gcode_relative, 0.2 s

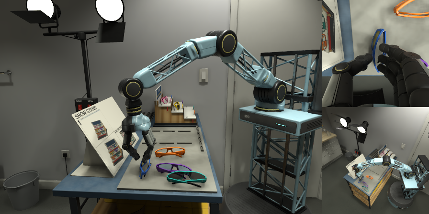R 893 -6 82, -8 5 -100, -83 55 9, 12, tips 0 -19 176, 30 17 178, 0 16 178, -30 17 179. Base. Camera 1189 709 452, -47 -85 -22, -87 49 -3

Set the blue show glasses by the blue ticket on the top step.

G91 G1 X0.3 Y1.1 Z-14.5 A-0.1 B-0.5 C-0.5 S12.3
